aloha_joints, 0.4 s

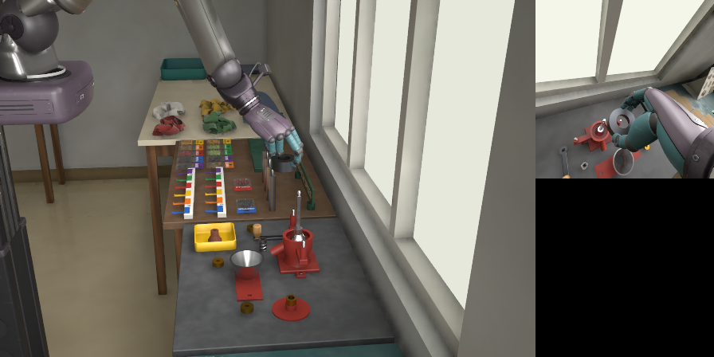R joints 18 57 28 108 55 -40 -20, 588 8 298, 20 21 -96, 70 -71 0, 51, tips 15 14 124, 24 80 125, 6 81 125, -10 42 56, -22 42 51. Torso joints 971. Base. Camera 423 -1215 751, 10 92 -38, 99 -10 0
[0.315, 0.990, 0.488, 1.885, 0.961, -0.697, -0.345, 0.53, 0.015, 0.014, 0.124, 0.024, 0.080, 0.125, 0.006, 0.081, 0.125, -0.010, 0.042, 0.056, -0.022, 0.042, 0.051, 0.971, 0.000, 0.000, 0.000]

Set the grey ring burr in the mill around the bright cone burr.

[0.243, 1.113, 0.454, 1.711, 0.995, -0.678, -0.391, 0.38, 0.016, 0.032, 0.122, 0.023, 0.071, 0.125, 0.006, 0.072, 0.123, -0.010, 0.042, 0.056, -0.021, 0.042, 0.051, 0.971, 0.000, 0.000, 0.000]
